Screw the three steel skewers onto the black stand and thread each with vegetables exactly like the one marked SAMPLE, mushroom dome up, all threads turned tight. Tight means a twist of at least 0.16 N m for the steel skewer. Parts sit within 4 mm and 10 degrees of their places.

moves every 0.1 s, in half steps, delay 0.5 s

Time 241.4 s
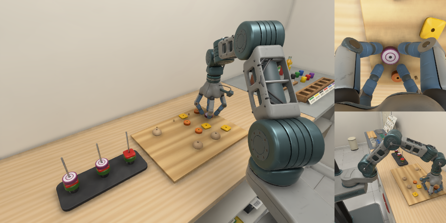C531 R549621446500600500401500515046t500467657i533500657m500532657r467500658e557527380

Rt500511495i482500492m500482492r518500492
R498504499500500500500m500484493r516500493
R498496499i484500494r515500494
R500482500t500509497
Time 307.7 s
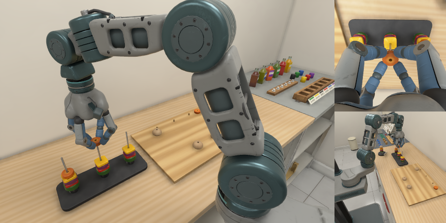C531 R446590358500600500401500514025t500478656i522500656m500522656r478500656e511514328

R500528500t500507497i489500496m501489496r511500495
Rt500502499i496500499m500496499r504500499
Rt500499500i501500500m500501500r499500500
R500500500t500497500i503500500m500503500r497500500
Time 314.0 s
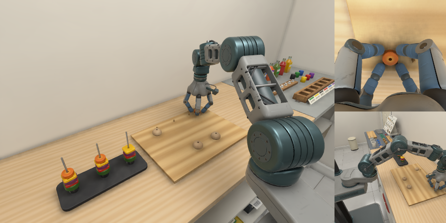C531 R536623455500600500401500514039t500471657i528500657m500529657r471500657e551537388

R500480500r515500493
R500464500
R500460500t500509496
R500468500
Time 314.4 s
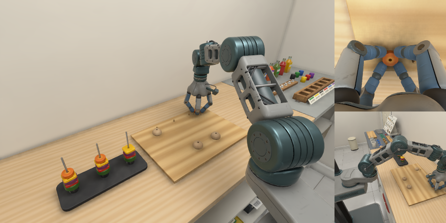C531 R536623455500600500401500514026t500478656i523500656m500522656r477500656e551537388

R500480500
hold
hold
hold
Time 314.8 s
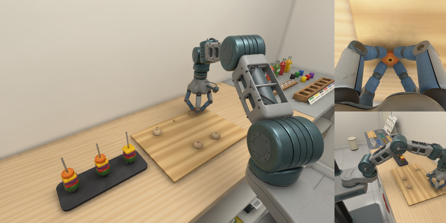C531 R536619455500600500401500514025t500478656i522500656m500522656r478500656e551536387

R491496490
R479490475
R462482454
R445476435
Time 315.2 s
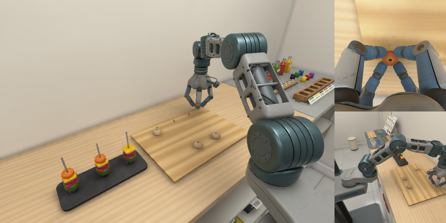C531 R536614455500600500401500514025t500478656i522500656m500522656r478500656e551535386

R434472425
R432470419
R432470419
R430470419
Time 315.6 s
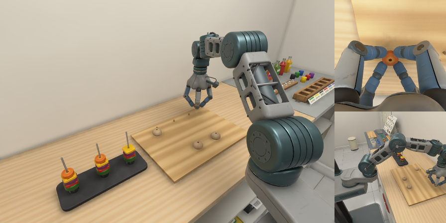C531 R534614453500600500401500514025t500478656i522500656m500522656r478500656e550533384

R430470419
R430470417
R430470419
R430470419
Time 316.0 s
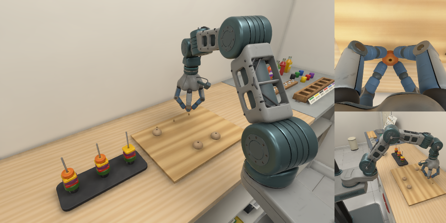C531 R521608437500600501401500514025t500478656i522500656m500522656r478500656e545522372

R432472419
R432470419
R432470419
R430472419
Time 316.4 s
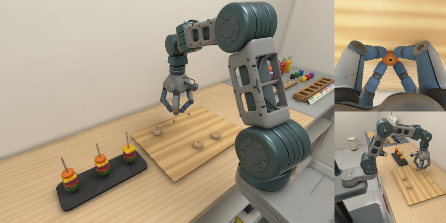C531 R506602420500600501401500514025t500478656i522500656m500522656r478500656e539515359

R430474417
R430476417t500508497i484499493r516499492e470496455
R433480422
R437486428
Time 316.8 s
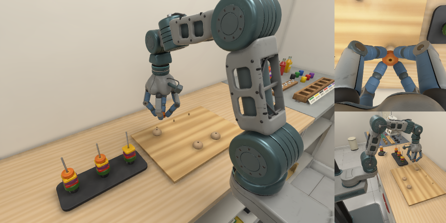C531 R491595402500600501401500514025t500478656i522500656m500522656r478500656e534512347

R455492447
R472496466
R487500484
hold
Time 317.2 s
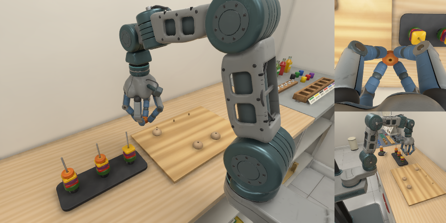C531 R476589385500600500401500514025t500478656i522500656m500522656r478500656e529510337

hold
hold
R502506501
R502512501
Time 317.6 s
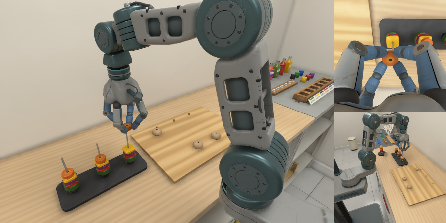C531 R466587372500600500401500514025t500478656i522500656m500522656r478500656e524510332

R500518500
R500522500i484499492r516499492
R500534500
R500548500
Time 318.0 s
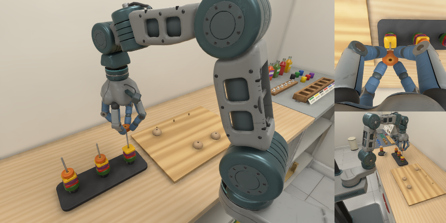C531 R465588372500600500401500514025t500478656i522500656m500522656r478500656e524510332

R500558500i484499492r516499492
R500558500i484499492r516499492
R500544500i484499492r516499492
R500526500t500506497i488499494m500489495r512499494
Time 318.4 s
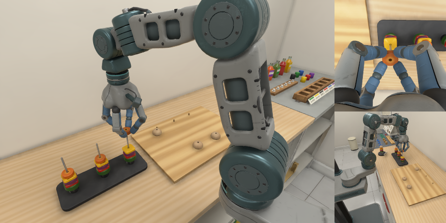C531 R466591372500600500401500514025t500478656i522500656m500522656r478500656e524511332

R500512500t500502499i496500498m500496498r504500498
Rt500499500i501500500m500501500r499500500
Rt500497500i503500500m500503500r497500500
Rt500496500i504500500m500504500r496500500
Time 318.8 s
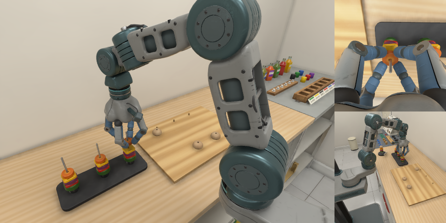C531 R465603372500600500401500514025t500478656i522500656m500522656r478500656e521512334

hold
Rt500498500
Rt500498501i502500501m500502501r498500501
Rt500498501i502500501m500502501r498500501
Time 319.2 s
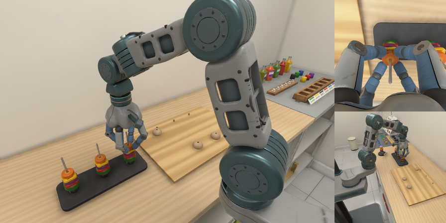C531 R465606372500600500401500514028t500477656i524500657m500524656r476500657e520512335

Rt500498501i502500501m500503501r498500501
Rt500498500i502500500r498500500
hold
Rt500499500r499500500
R500498500
R500486500
R500470500
R500444500
R502424501
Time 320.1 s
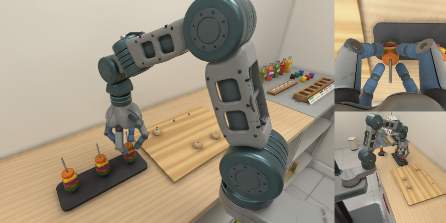C531 R465606372500600500401500514040t500470657i529500657m500530657r470500657e520512335

R505422508500502500500
R511436521500508500500t500497500i504500500m500504500r496500500
R521462542498520499500
R531490560498530499500t500497500
